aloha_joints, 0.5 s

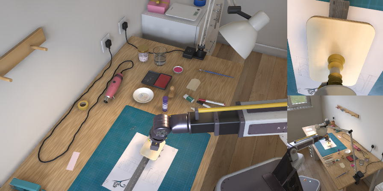R joints 22 82 63 67 -6 -71 -84, 639 -256 51, 15 -16 -98, -88 43 -20, 0. Torso joints 566. Camera 854 337 1061, -20 -65 -73, -94 33 -3
[0.381, 1.428, 0.063, 0.067, -0.103, -1.231, -1.465, 0.00, 0.566]

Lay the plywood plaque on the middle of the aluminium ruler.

[0.295, 1.420, 0.099, 0.104, -0.055, -1.344, -1.385, 0.00, 0.566]
